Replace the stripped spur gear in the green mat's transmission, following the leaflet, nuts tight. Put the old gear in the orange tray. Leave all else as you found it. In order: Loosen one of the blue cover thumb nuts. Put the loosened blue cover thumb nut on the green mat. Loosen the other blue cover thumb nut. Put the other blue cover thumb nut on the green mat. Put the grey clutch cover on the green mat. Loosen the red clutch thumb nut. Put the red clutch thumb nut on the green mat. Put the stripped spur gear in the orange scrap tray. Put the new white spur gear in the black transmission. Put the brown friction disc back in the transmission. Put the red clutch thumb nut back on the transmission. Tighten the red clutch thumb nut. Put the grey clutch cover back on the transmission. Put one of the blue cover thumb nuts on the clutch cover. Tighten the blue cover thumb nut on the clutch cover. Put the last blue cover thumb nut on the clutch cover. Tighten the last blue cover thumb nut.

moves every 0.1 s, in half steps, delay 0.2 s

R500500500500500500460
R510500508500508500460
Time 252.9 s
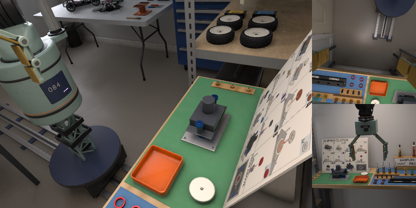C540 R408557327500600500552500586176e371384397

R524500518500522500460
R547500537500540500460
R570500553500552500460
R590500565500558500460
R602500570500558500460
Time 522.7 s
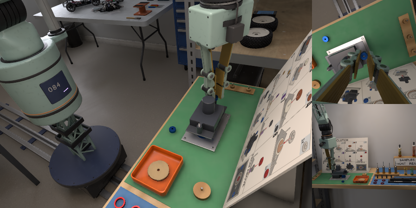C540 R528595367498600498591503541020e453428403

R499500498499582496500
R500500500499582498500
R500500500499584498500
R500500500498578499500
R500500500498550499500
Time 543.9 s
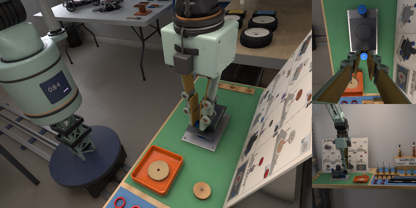C540 R513595341500600500570500428020e443427387

R500500500500584500500
R500500500500584500500
R500500500500578500510
R500500500500552500509
R500500500500524500500
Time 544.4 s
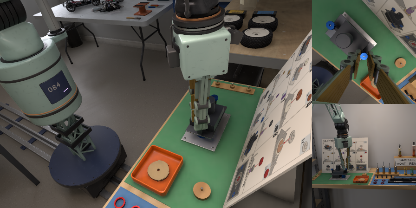C540 R513595341500600500501500400020e443427387

hold
hold
hold
hold
R500500500498468501500
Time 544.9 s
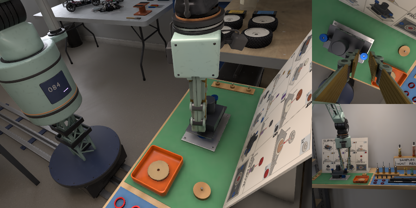C540 R513595341500600501476500403029e443427386

R500500500498436501500
R500500500500420500500
R500500500500418500500
R500500500500418500500
R500498500500420500500
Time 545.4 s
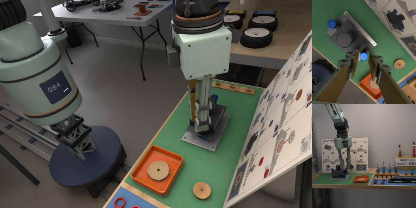C540 R513595341500600500520500402029e443427387

R499500498500420500500
R500500500500420500500
R501500502500420500500
R498500501500420500500
R498500501500420500500
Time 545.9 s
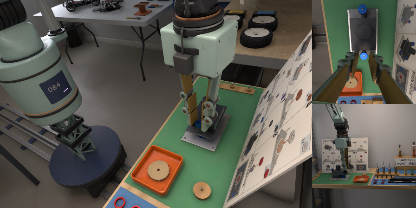C540 R513595341500600500580500441029e443427387

R500500500500420500500
R502500499500420500500
R500500500500420500500
R500500500500420500500
R500500500500420500500
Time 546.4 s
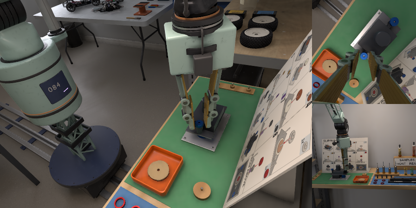C540 R513595341500600500600500510029e443427387

R500500500500420500500
R500500500500420500500
R500500500500420500500
R500500500500420500500
R500500500500420500500
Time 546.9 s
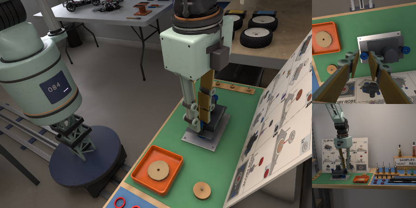C540 R513595341501600500568499573029e443427387

R500500500498420501500
R500500500498420501500
R500500500500420500500
R500500500500420500500
R500500500500420500500
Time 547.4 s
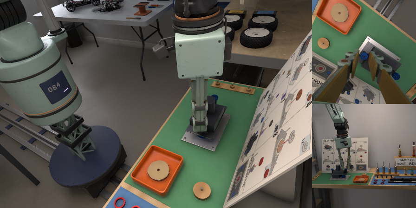C540 R513595341500600500502500600029e443427387

R500500500500420500500
R500500500500420500500
R500500500500420500500
R500500500500420500500
R500500500500420500500
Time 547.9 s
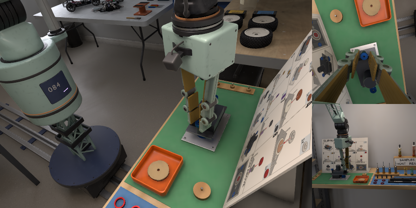C540 R513595341500600500434500576029e443427387

R500500500500420500500
R500500500500420500500
R500500500500420500500
R500500500500420500500
R500500500500420500500
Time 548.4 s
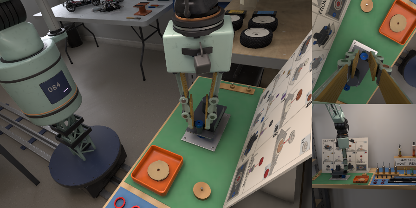C540 R513595341500600500401500513029e443427387

R500500500500420500500
R500500500500426500500
R500500500500452500500
hold
hold
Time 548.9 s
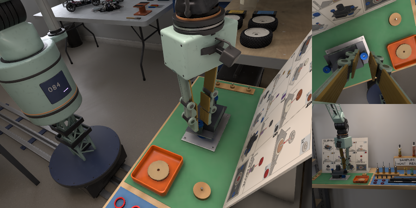C540 R513595341500600500416500446029e443427387

hold
R500500500500504500484
R500500500500510500500
R500500500500538500500
R500500500500566500500
